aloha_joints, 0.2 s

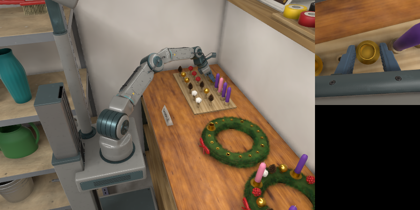R joints -54 70 -40 43 11 49 50, 718 443 65, 57 -9 -82, -16 -99 0, 42. Torso joints 504. Base. Camera 85 -814 909, 16 78 -61, 97 -22 -2
[-0.947, 1.222, -0.690, 0.759, 0.195, 0.859, 0.871, 0.38, 0.504, 0.000, 0.000, 0.000]

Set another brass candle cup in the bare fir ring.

[-0.942, 1.228, -0.689, 0.751, 0.196, 0.858, 0.871, 0.38, 0.504, 0.000, 0.000, 0.001]
